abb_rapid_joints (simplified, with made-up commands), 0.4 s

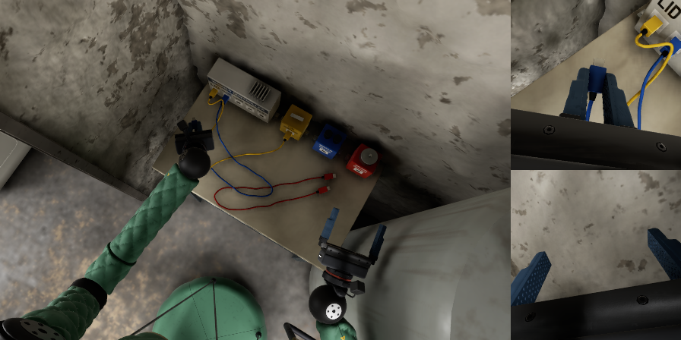R joints -5 38 -29 137 -54 -40 -95, 605 -182 372, 97 14 21, 18 -97 -17, 110. L joints -3 13 -8 112 -22 -75 49, 682 353 73, 58 45 -68, 61 -79 0, 17. Torso joints 946. Base. Camera 415 -7 1380, 18 9 -98, 48 -88 0
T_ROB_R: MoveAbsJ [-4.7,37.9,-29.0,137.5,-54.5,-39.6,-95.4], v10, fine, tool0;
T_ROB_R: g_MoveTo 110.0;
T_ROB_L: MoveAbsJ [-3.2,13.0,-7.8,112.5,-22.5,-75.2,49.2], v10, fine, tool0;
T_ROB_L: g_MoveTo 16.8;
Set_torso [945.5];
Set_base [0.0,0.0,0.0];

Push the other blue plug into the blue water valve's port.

T_ROB_R: MoveAbsJ [-4.7,37.9,-29.0,137.5,-54.4,-39.7,-95.4], v10, fine, tool0;
T_ROB_L: MoveAbsJ [-3.8,15.1,-8.7,115.7,-25.6,-71.5,49.2], v150, fine, tool0;
T_ROB_L: g_MoveTo 0.0;
